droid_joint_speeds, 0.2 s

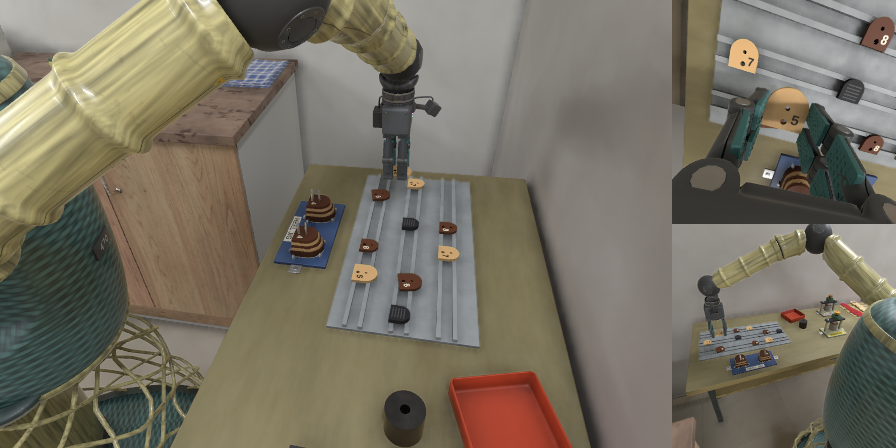R joints 122 -7 53 80 -47 -63 83, 728 256 97, 2 0 -100, -29 -96 0, 43. Torso joints 527. Base. Camera 535 -573 591, 5 79 -61, 99 -10 -4

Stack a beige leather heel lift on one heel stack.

[0.31, 0.15, 0.06, 0.70, -0.02, 0.24, 0.36, 0.67, 0.000, 0.000, 0.000, 0.00]
